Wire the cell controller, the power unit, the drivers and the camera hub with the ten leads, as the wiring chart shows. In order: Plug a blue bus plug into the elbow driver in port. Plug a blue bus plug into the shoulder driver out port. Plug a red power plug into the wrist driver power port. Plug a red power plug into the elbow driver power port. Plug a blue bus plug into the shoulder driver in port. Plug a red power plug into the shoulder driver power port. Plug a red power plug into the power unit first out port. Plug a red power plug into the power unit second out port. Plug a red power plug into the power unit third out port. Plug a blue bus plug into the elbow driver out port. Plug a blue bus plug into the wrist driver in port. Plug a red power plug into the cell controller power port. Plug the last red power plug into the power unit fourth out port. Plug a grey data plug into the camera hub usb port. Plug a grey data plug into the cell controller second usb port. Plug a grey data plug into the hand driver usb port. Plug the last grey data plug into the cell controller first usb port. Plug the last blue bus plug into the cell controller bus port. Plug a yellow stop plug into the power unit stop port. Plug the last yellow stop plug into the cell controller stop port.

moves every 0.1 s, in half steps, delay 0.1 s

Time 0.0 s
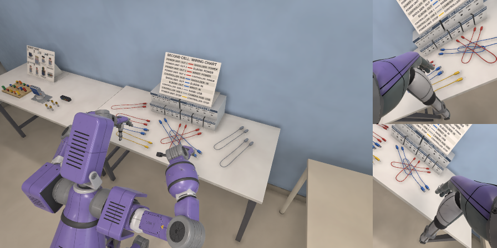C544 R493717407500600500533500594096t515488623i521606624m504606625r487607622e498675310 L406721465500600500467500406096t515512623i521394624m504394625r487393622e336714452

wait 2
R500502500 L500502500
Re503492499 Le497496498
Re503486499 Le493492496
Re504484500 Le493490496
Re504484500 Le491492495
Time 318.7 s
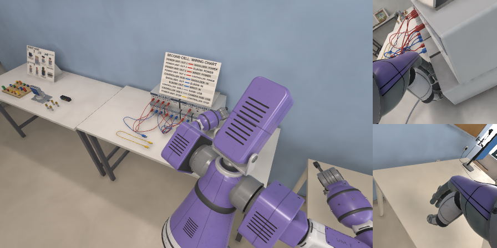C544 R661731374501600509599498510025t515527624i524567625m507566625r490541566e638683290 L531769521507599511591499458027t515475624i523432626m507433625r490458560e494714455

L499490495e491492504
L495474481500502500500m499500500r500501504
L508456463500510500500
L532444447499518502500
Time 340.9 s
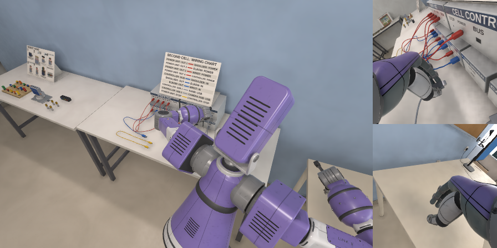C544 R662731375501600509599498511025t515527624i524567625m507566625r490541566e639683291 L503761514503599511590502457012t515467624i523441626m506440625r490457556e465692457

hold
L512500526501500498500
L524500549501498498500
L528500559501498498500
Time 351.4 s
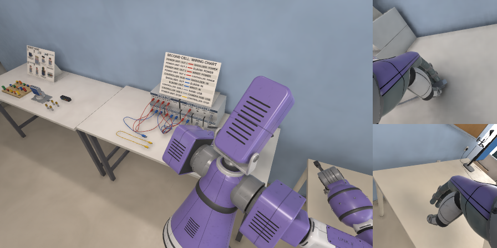C544 R662731375501600509599498511025t515527624i524567625m507566625r490541566e639683291 L600776488510599505532502405012t515466624i523439625m507440625r490460561e530714449

hold
L497490501r500499498
L490476501501496498500e487490513
L470452508504486493500e463488527
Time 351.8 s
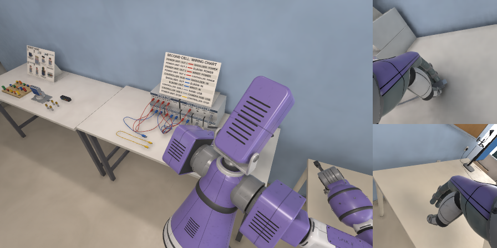C544 R662731375501600509599498511025t515527624i524567625m507566625r490541566e639683291 L600774488510599505532502405012t515466624i523439625m506439625r490459558e529713450

L446436512506478485500r500499499e438490533
L428434515507476481500
L416440520510476480500
L410448523511476481500i499510497r500499499
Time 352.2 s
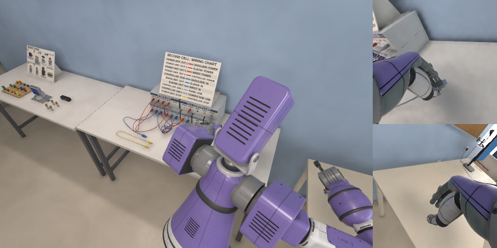C544 R662731375501600510599498511025t515527624i524567625m507566625r490541566e639683291 L588761491520597513546502411012t515466624i523439625m506439625r490458557e513712456

L407454526510478483500
L407460526508480486500e410478514
L405462527506480490500
L408466529504480493500
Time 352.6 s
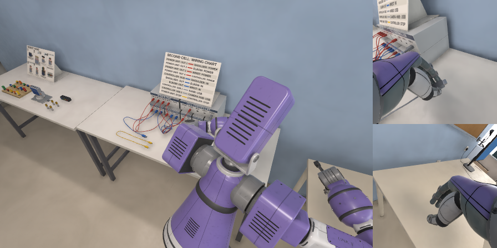C544 R662731375501600510599498511025t515527624i524567625m507566625r490541566e639683291 L569751497529593524560502420012t515466624i524439625m506439625r490457556e493708459

L405470530502480497500
L404472532499480502500
L406476533496480507500e442460503
L407480535492480509500
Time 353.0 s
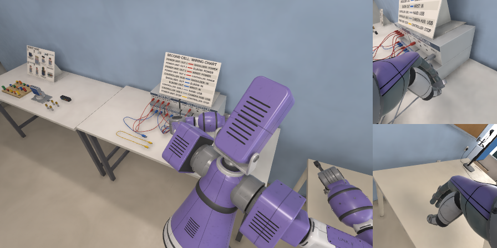C544 R662731375501600510599498511025t515527624i524567625m507566625r490541566e639683291 L549745503526592528571502429012t515466624i524439625m506439625r490457556e479701459

L406482537488478512500
L409488536483478513500
L415496538479476515500
L426506538479474515500
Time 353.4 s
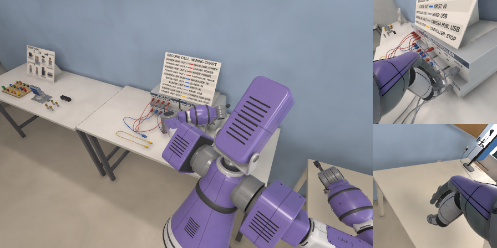C544 R662731375501600510599498511025t515527624i524567625m507566625r490541566e639683291 L529742511514596522581502441012t515466624i524439625m506439625r490457556e472695459

L438514533481474512500
L459526527486480508500
L476532521491486507500
L491522511
